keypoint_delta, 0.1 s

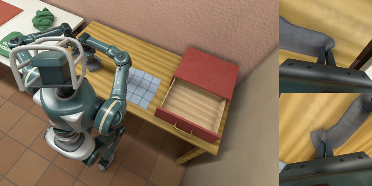R -293 933 799, -4 100 7, -42 -8 90, 4. L -434 986 922, 4 100 -2, -93 5 36, 6. Base. Camera 1801, 5 86 50, 100 -6 0

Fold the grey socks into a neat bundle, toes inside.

R492526522506502492489498517 L500504500504499498496500501 B500500500
